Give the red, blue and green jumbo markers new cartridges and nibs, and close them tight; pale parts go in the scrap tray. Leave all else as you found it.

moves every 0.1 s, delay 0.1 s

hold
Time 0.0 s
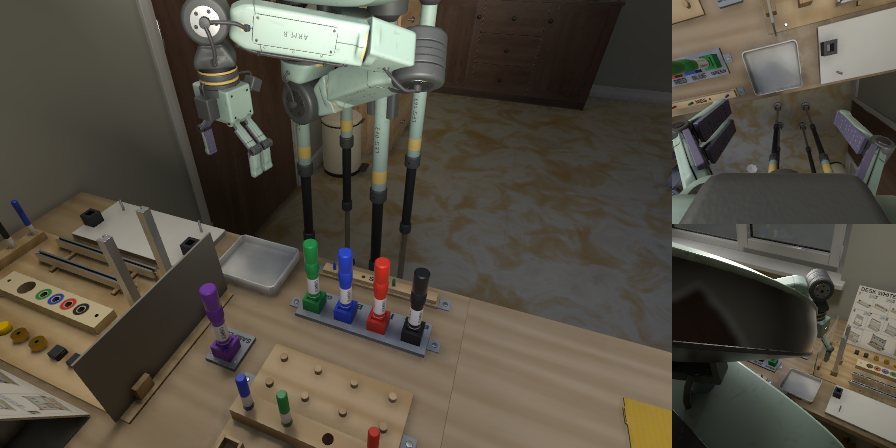C538 R453592414500600500418500557120e537554436

Re499505496
Re498513491
hold
hold
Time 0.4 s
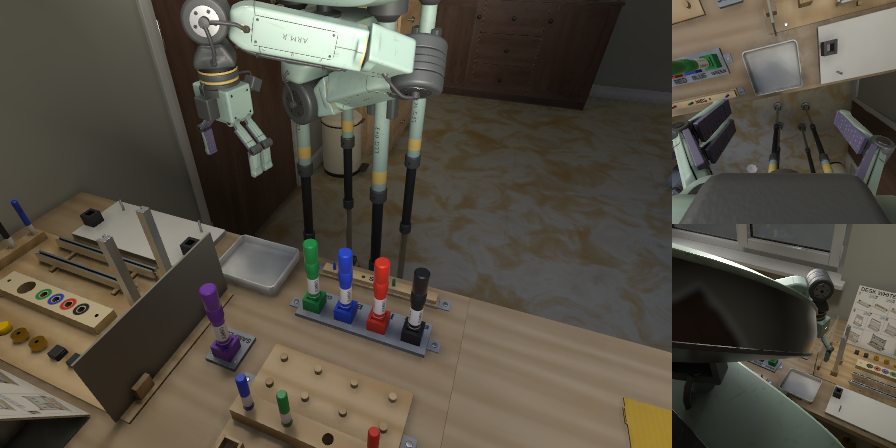C538 R453592414500600500418500557120e537557433

hold
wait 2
B500501500
B500504500
B499510500
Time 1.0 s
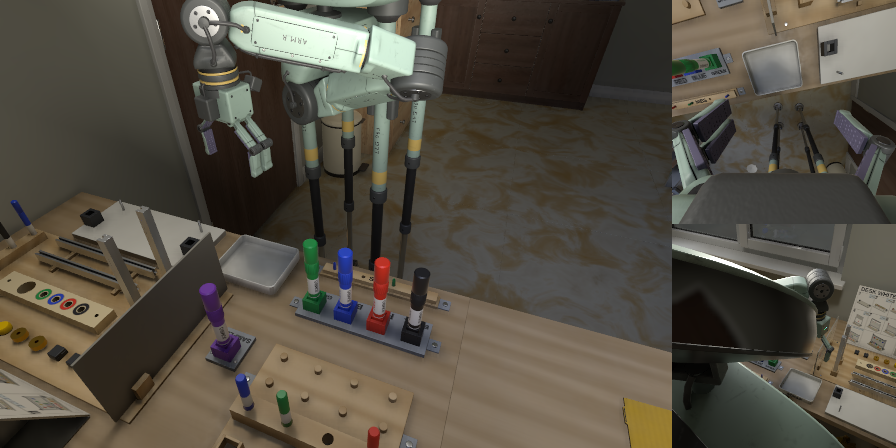C538 R453592414500600500418500557120e537557433

B499516500
B498522500
B498526501
B498530501
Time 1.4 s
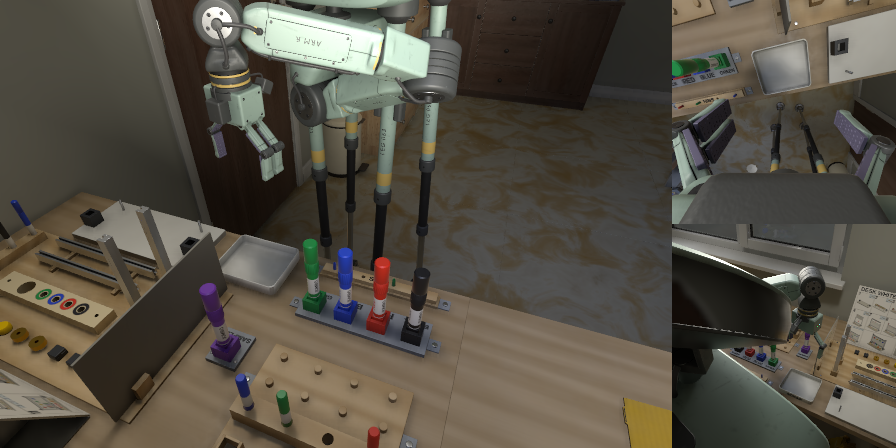C538 R461592410500600500418500557120e545557429

B498534500
B497537500
B497540500
B497542501
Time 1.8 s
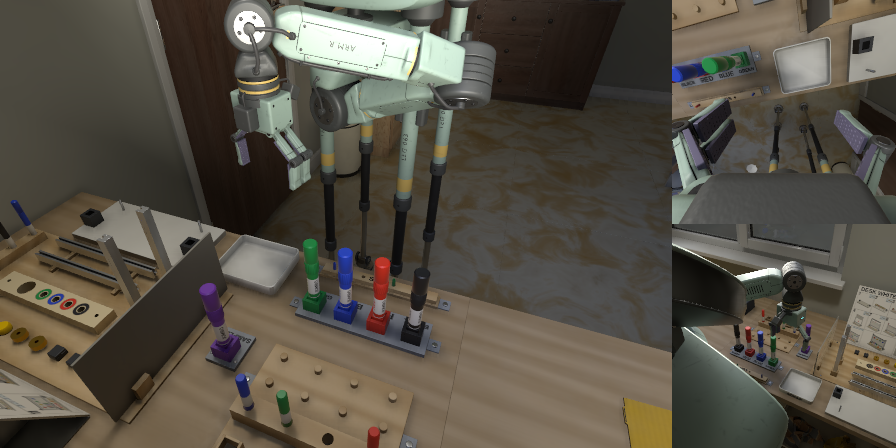C538 R475592402500600500418500557120e559557421

B497542501
B496542500
B497541500
B497539500
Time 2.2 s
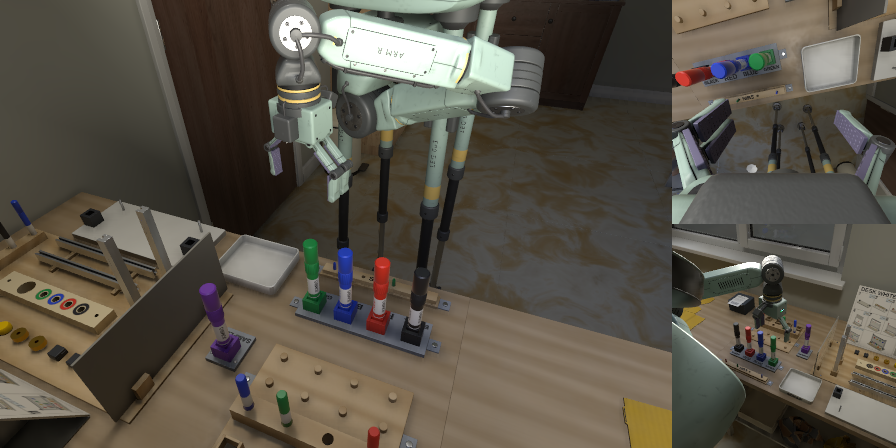C538 R492592391500600500418500557120e575557412

B497537501
B497535501
B498531500
B498525500
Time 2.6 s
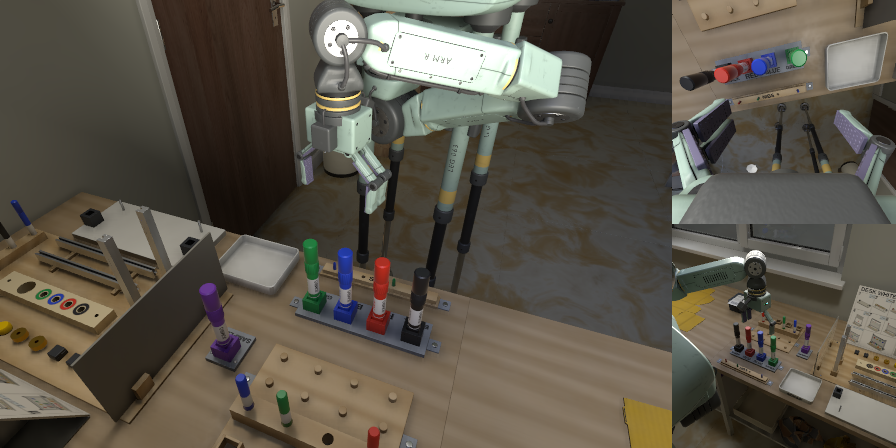C538 R504592385500600500417500556120e588557404

B499521500
B499515500
B499509500
hold
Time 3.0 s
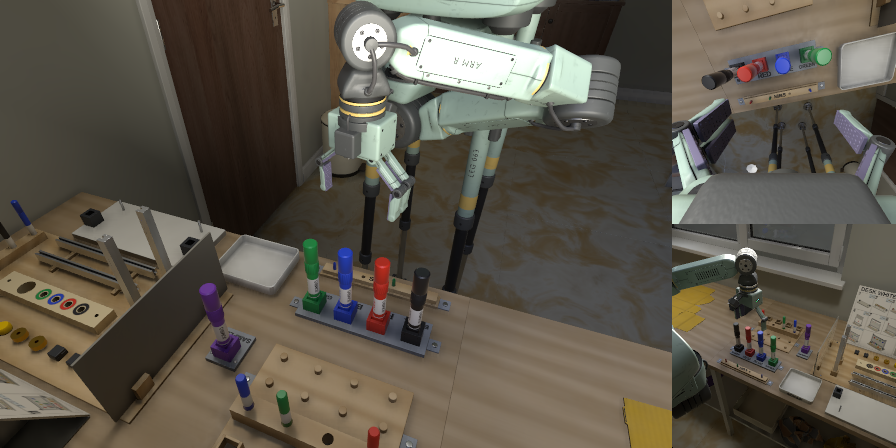C538 R510592381500600500417500556120e594557401

hold
hold
hold
hold
R504502492500497500460
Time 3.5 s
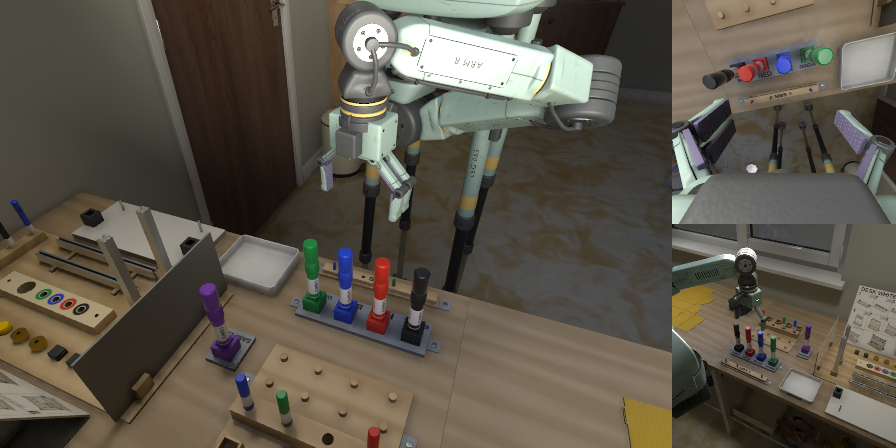C538 R510592381500600500417500556120e594557401

R508505482500494500460
R514514471500490500460
R518523464500488500500
R515527470500489500500
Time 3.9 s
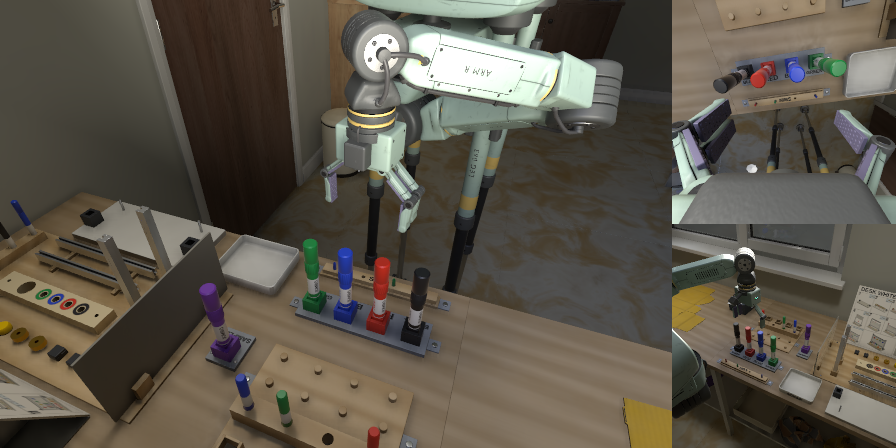C538 R514596372500600500412500547120e596561401

R509524482499492500500
R503515492499496500460
R501505498499499500460
R500500500499500500460
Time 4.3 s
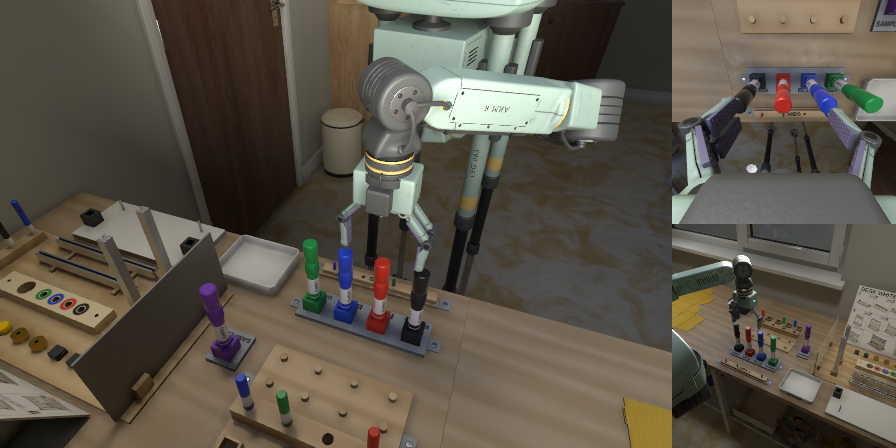C538 R518604365500600501408500539100e598564400

R500500501500500500460
R500500501500500500460
R500500500500500500460
hold
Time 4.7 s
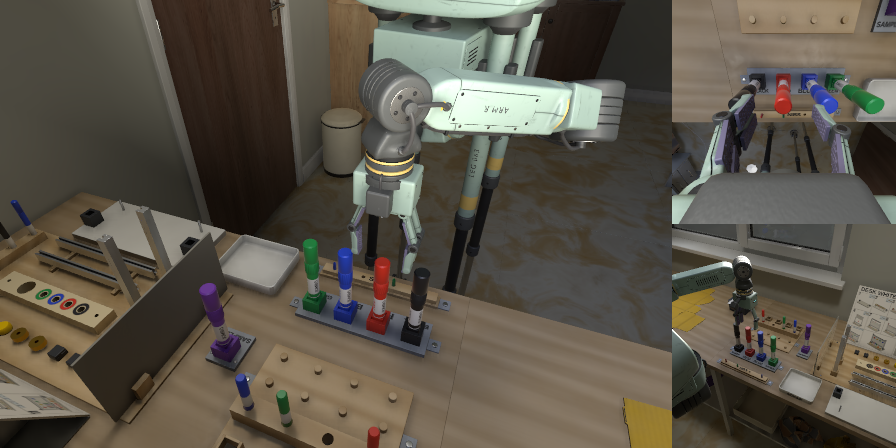C538 R518604365500600500408500538059e598564400

hold
hold
hold
R500510500e502501501
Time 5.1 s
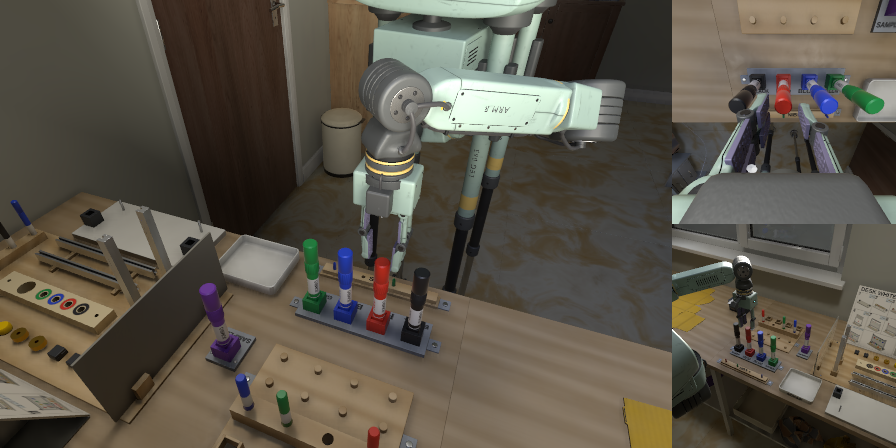C538 R518604365500600500408500539037e598564400

R500520500
R500525500
R500522500
R500513500
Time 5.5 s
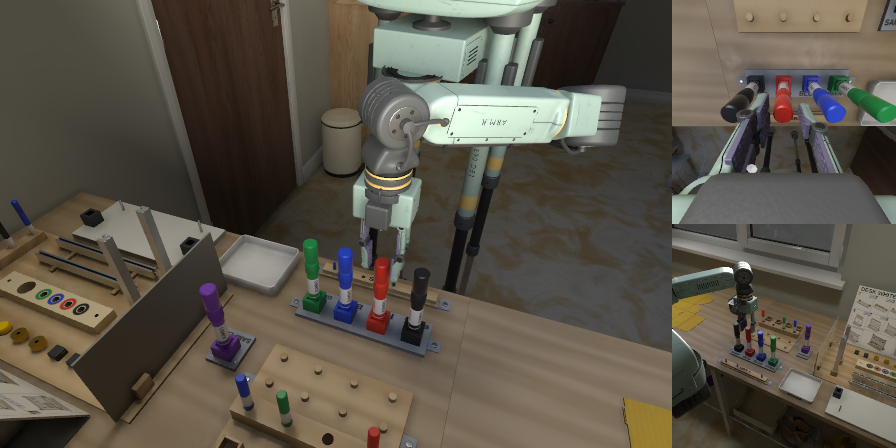C538 R517613365500600500408500539037e599568400

hold
hold
R500500500500500500463
hold
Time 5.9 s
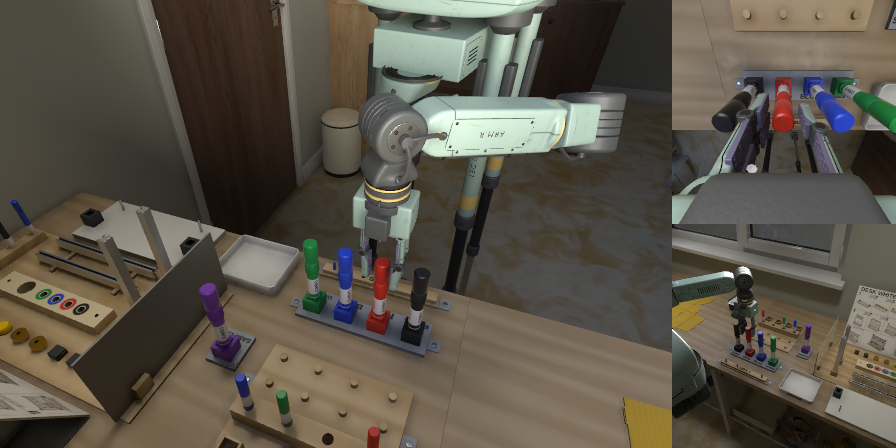C538 R518614365500600500408500539035e600568400

hold
hold
hold
hold
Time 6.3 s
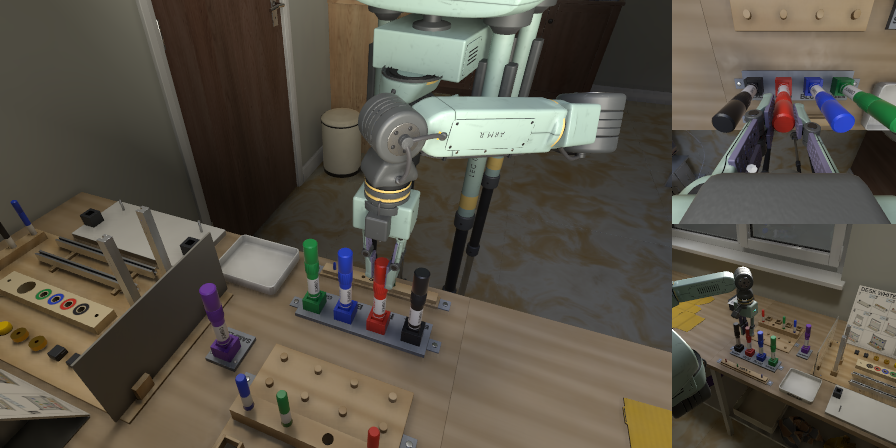C538 R518614365500600500408500539023e600568400

R500499500
R500496500
R500493500
hold
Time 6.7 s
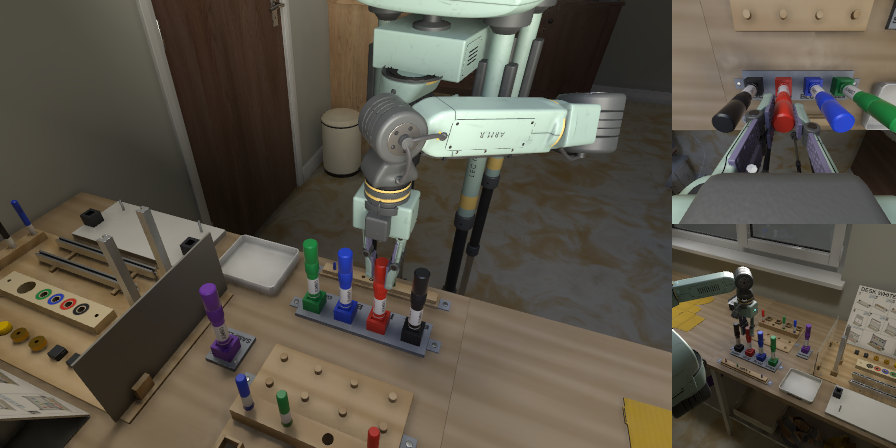C538 R518613365500600500408500539023e599568400

hold
R500500500
hold
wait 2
R500490500
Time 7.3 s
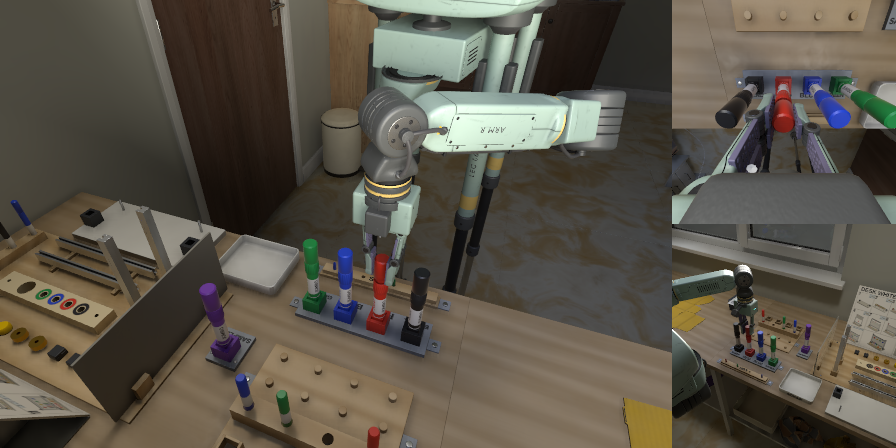C538 R518613365500600500408500539023e599568400

R500481499
R499479497
R497486492
R492501481
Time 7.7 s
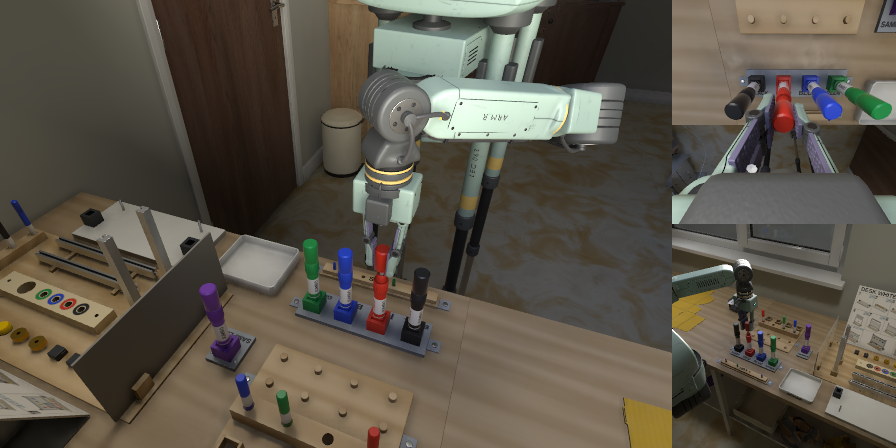C538 R517605364500600500408500539023e597564400

R488515471
R486527465
R485534464
R486537466
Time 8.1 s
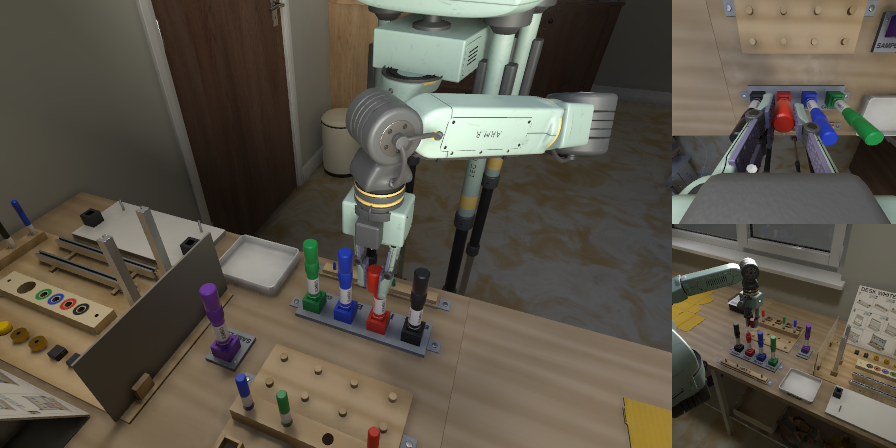C538 R512613352500600501408500539023e590569392

R487540468
R488542472
R490544477
R494543486
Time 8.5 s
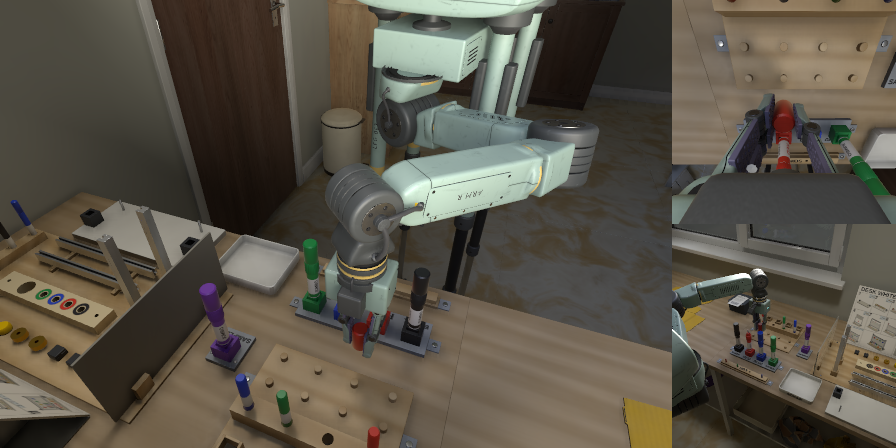C538 R507630339500600501408500539023e583578385

R497538494
R500526498
R500515499499500500514
R500506500
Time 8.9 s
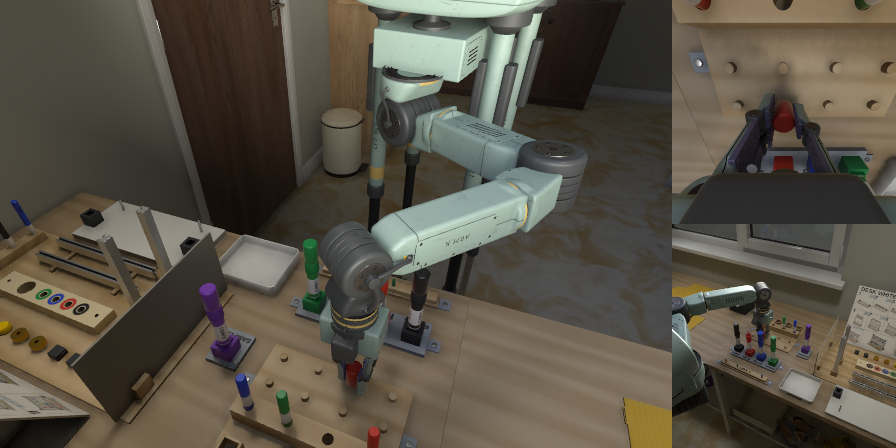C538 R506644336500600500408500539023e582584384

R500503500
hold
hold
hold
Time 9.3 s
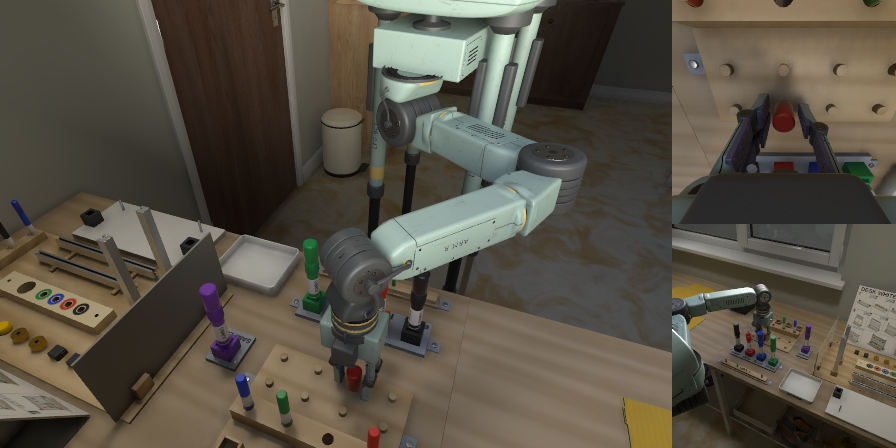C538 R506645336500600500408500539037e582584384

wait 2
R500489501
R500476501
R502462504
R504453508500499500481
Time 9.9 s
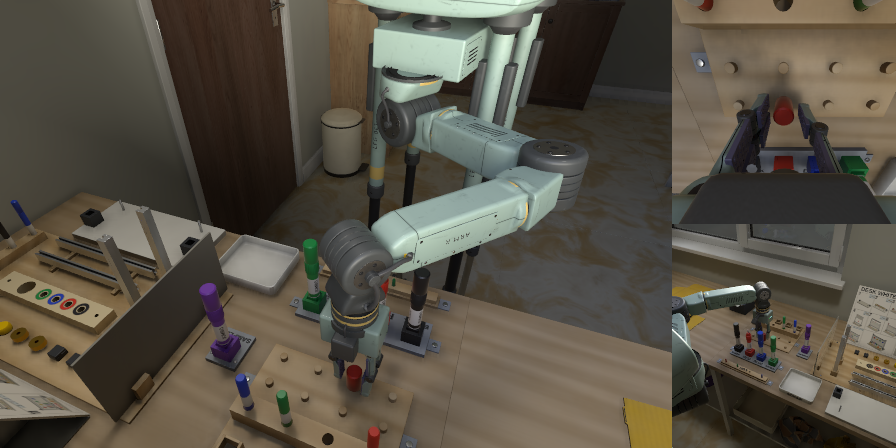C538 R506636337500600500408500539037e583580385

R507453518
R511457527
R514460534
R515463537
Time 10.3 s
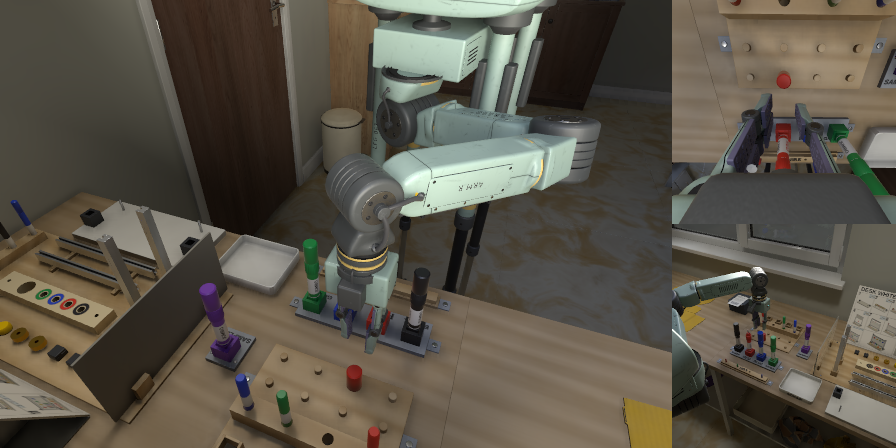C538 R510616348500600499407500538018e589570391

R515468538
R515474536e519485521
R512487528e515491516
R507501517e510500509
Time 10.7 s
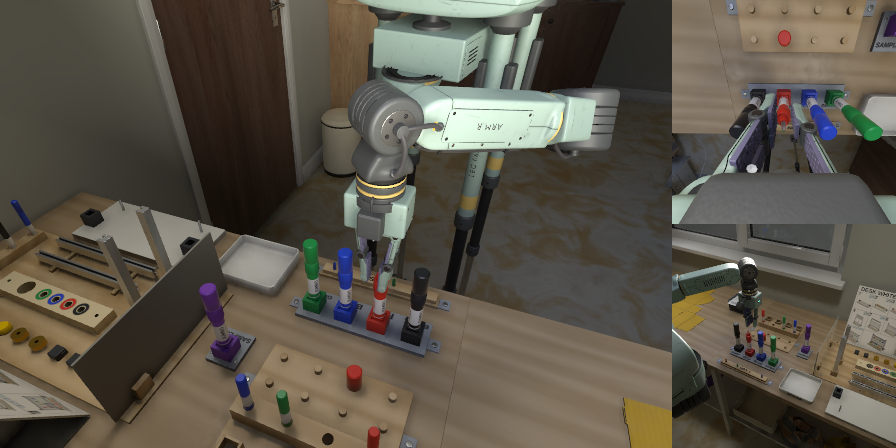C538 R516606362500600499407501538018e597564399

R503514507e506507502
R500519502e504509499
R500514500e502506499
R500505500
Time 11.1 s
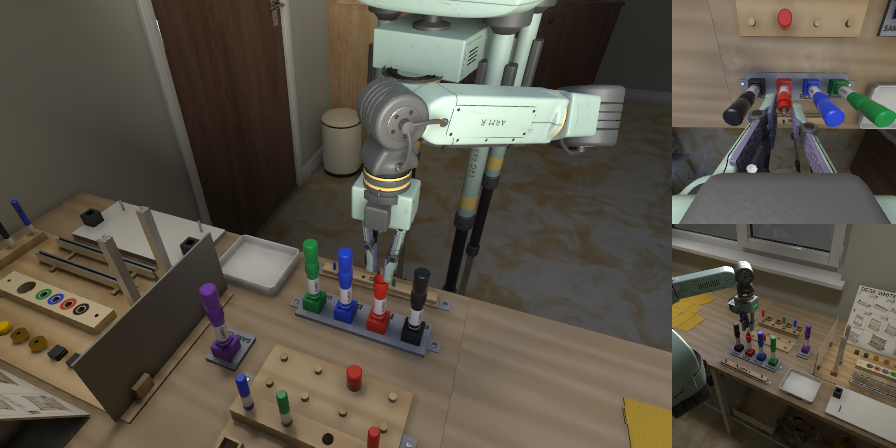C538 R517611364500600500407500538018e598567400

hold
R500500500500500500482
R500500500
hold
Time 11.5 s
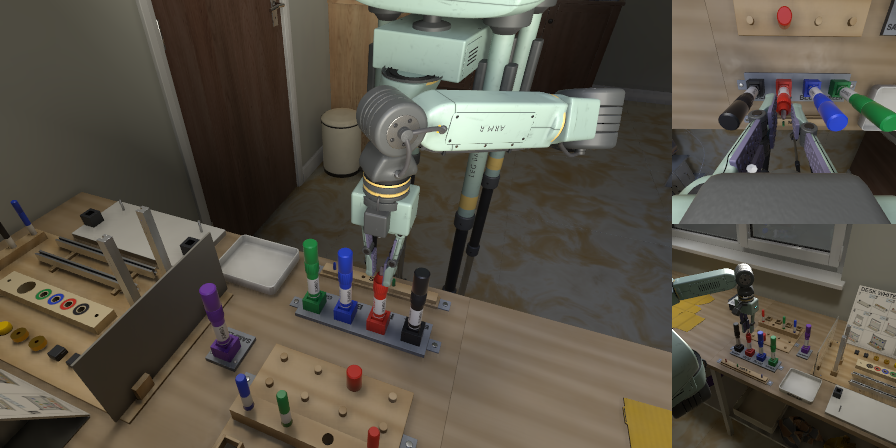C538 R517612364500600500407500538017e598567400

hold
hold
hold
hold
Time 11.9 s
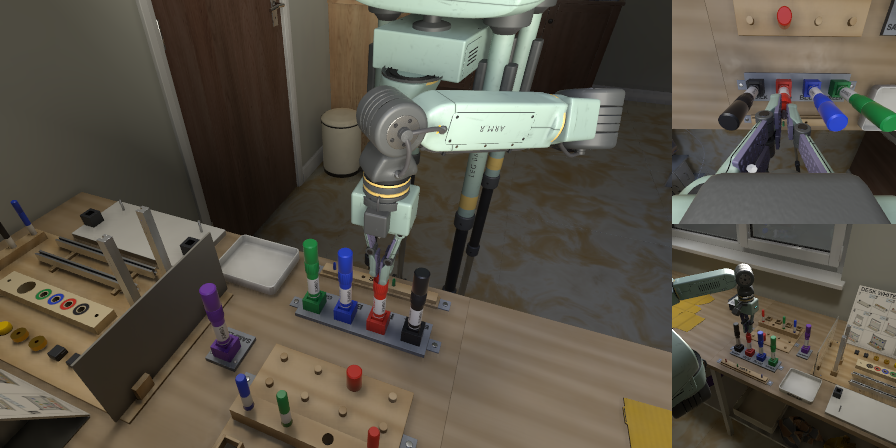C538 R517612364500600500407500538006e598567400

hold
R500499500
R500496500
R500494500
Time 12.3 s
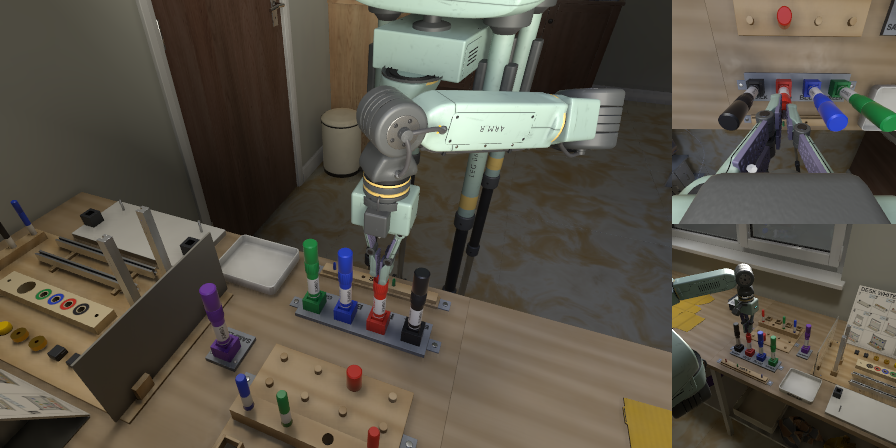C538 R517611364500600500407500538005e598567400

R500495500
hold
hold
hold
R500492501
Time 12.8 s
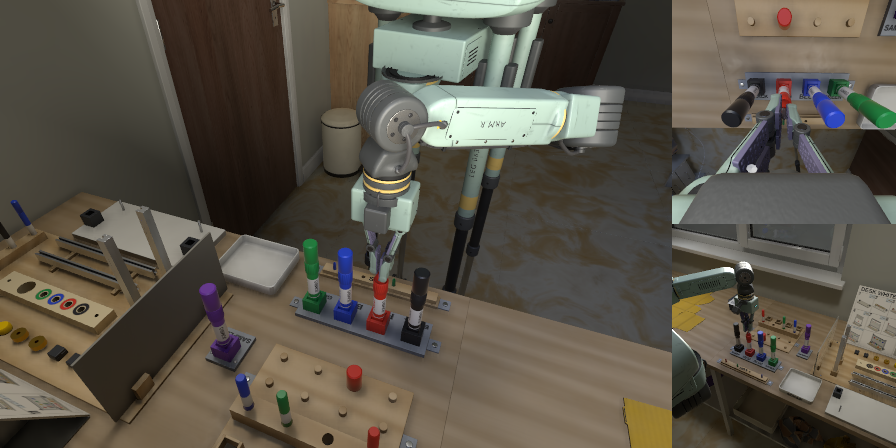C538 R517610364500600500407500538005e598566400

R498484504
R493482516
R486485529
R478493538
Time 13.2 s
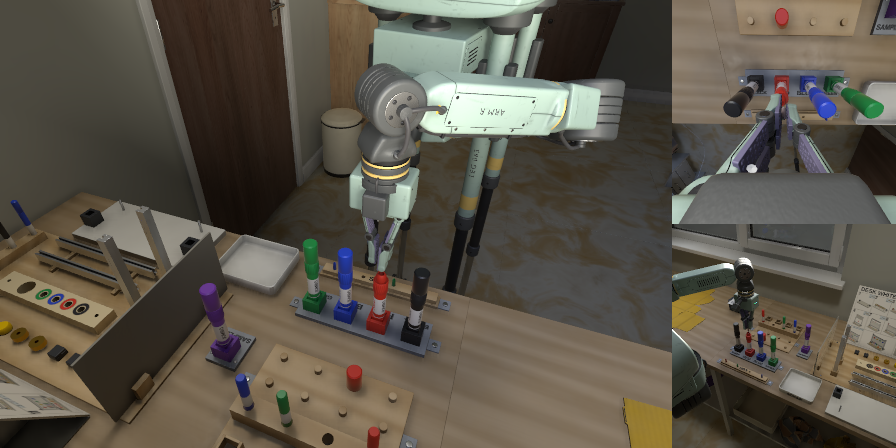C538 R514603371500600499407501538005e597562401

R472501540e488489495
R468508539e483488492
R465512536e478490488
R462517532501500501500e471503478
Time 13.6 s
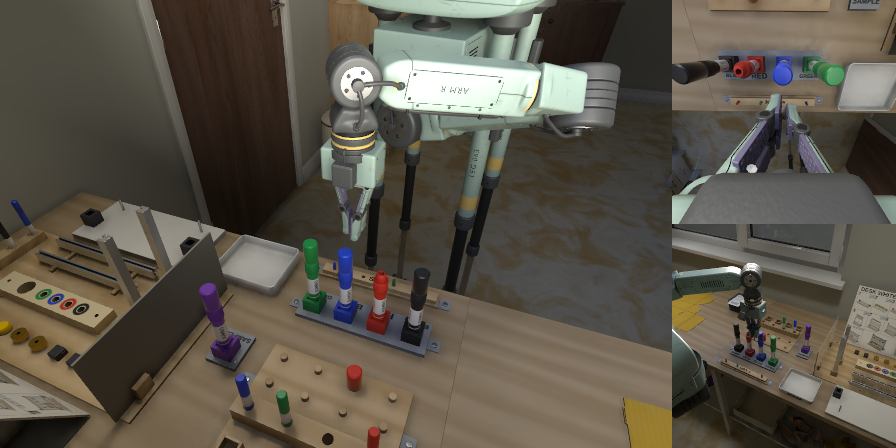C538 R501606387501600499407501538005e589557397

R460520527e465512472
R459522521
R458524517
R458527512e456513477
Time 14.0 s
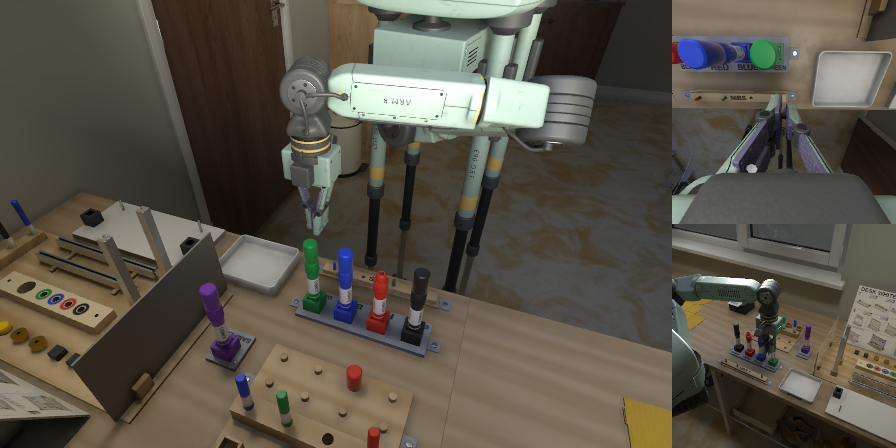C538 R483615397500600500407500538005e572559386

R459529506e456524476
R460533502e459524480
R464534499e464517487
R474531497
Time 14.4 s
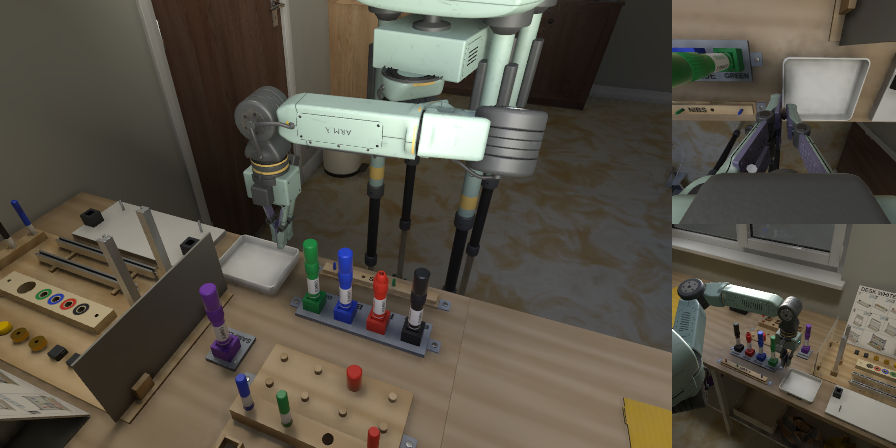C538 R466629399501600500407500538005e554568378

R485526496
R494515497
hold
R500500499
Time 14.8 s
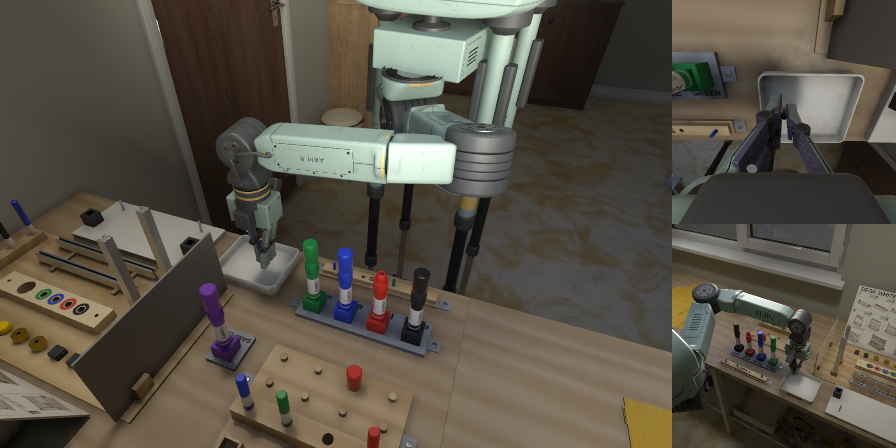C538 R462636398500600500407500538005e550571377

hold
hold
hold
R500507500
R500513500
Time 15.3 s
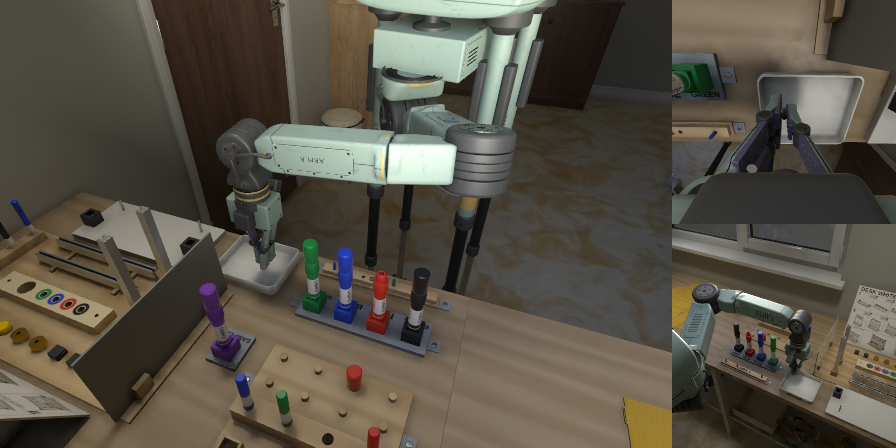C538 R462637398500600500407500538005e550572377

R500516501
R501515500500501500514
R500510500
R500505500
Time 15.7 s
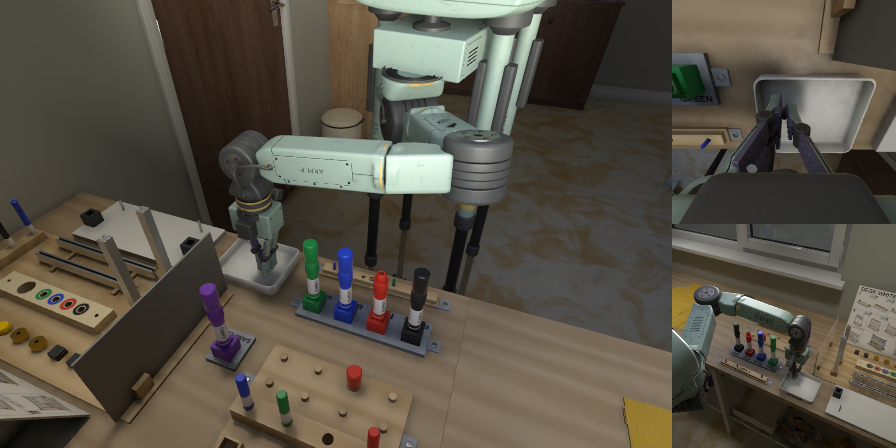C538 R462643398500600500408500539012e550574376

hold
hold
hold
R500489500
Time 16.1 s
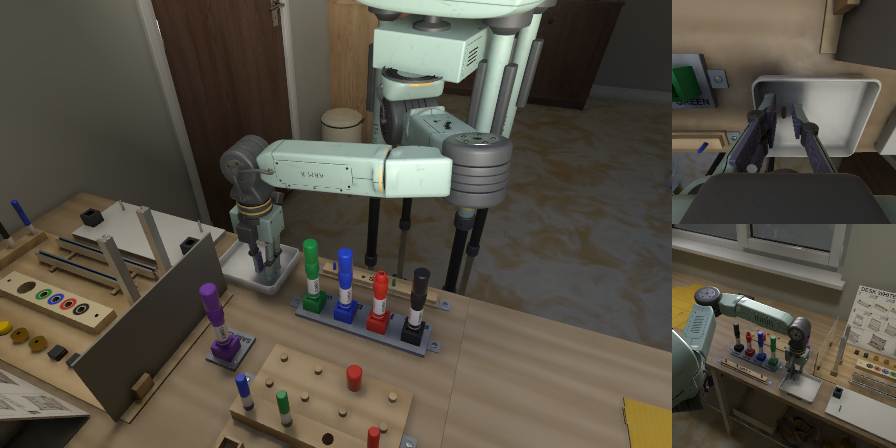C538 R462643398500600500408500539020e550575376

R501477500
R503464499
R506456499500500500516
R512451498500502500500
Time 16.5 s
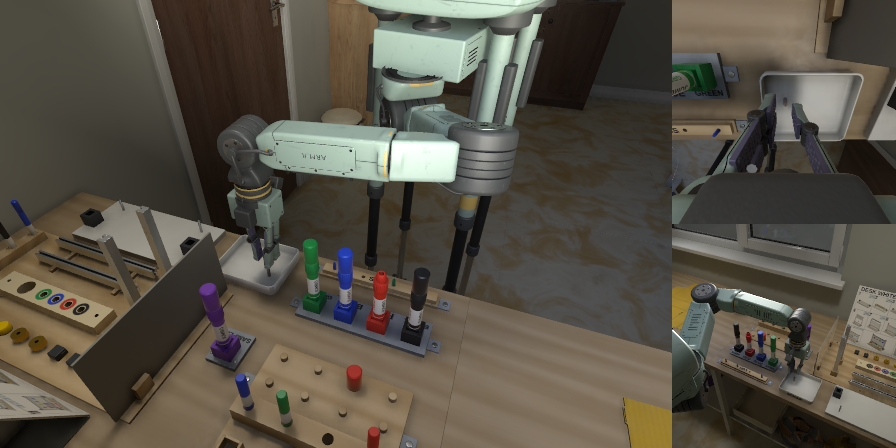C538 R464629397499600500408500538021e552568378

R519452497501503499500
R527458495501504499500
R534461491500505500500
R538468488500505500500
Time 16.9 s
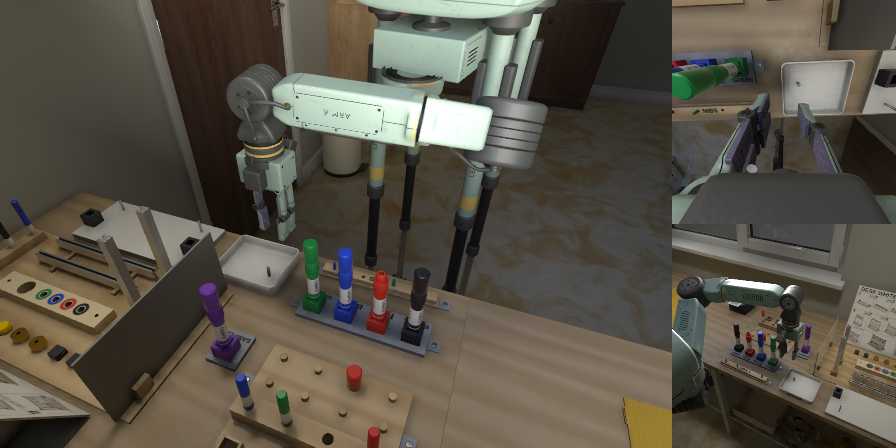C538 R477608395499600500411499545036e563562382

R542473484500506499500
R544479480500507499500
R544484477500507499500e538506515
R545489473501507499500e539497522
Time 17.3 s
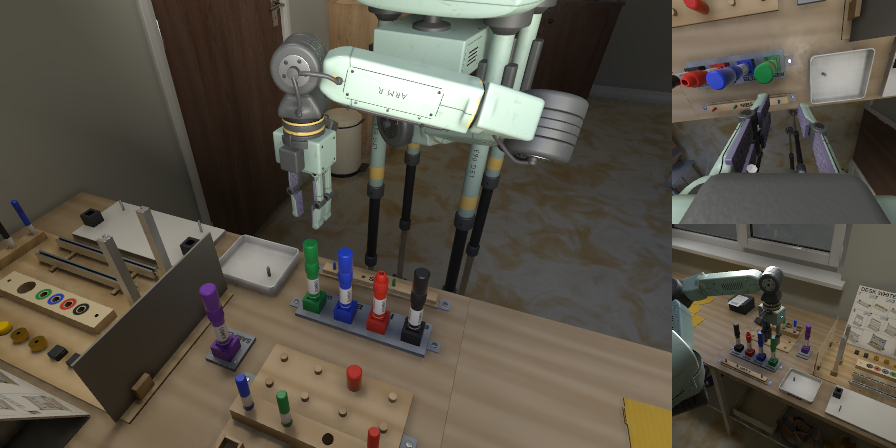C538 R493600387499600500415500552036e580564388

R543494471501507499500e536496523
R541499467500507499500e532494524
R537506466499507499500e526501519
R532515468499506500500e520513511
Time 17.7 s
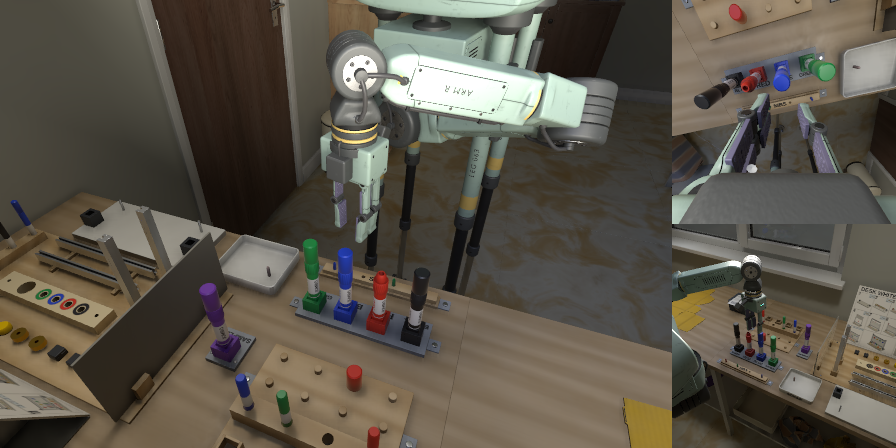C538 R512600372500600500421500562036e594563397

R525525472500505500500
R515536482500504499500
R506542492
R501537498
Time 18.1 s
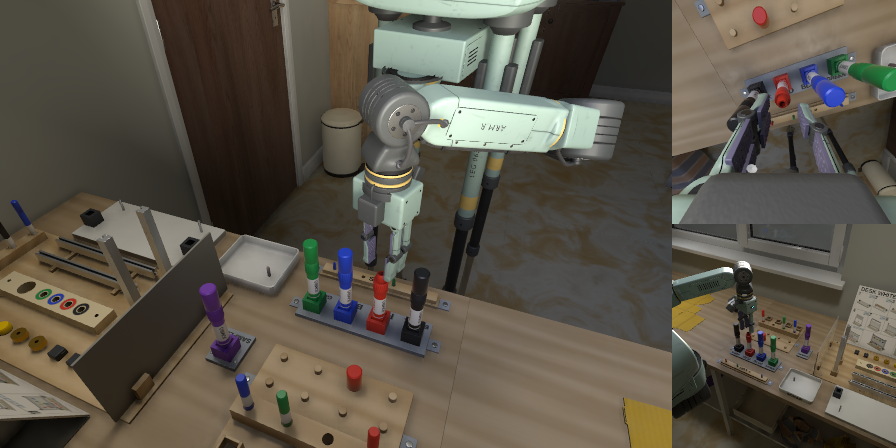C538 R518614365500600501424500565036e599573398

R500527500499500500464
R500514501
R500506500
hold
